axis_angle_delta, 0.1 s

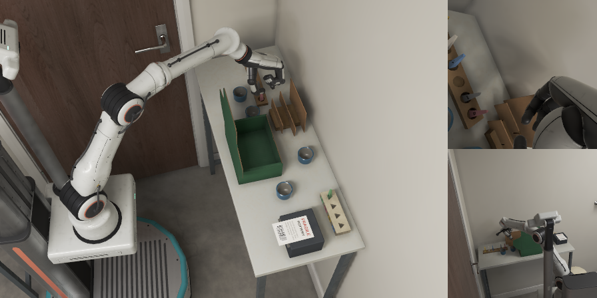R 719 355 122, 13 -40 -91, 91 42 -5, 10, tips 24 44 155, 25 89 157, 9 61 105, -14 57 93, -30 56 85. Base. Camera 470 -794 1541, 3 55 -84, 99 -12 -4

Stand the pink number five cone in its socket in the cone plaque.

position: -0.8 3.7 -2.1; rotation: 0.50 -0.87 0.00 6.4; gripper: 1.1; thumb: 0.0 0.0 0.0; index: 0.1 -0.1 0.0; middle: 0.0 0.1 0.0; ring: 0.0 0.0 0.0; little: 0.0 0.0 0.0
base: 0.0 0.0 0.0
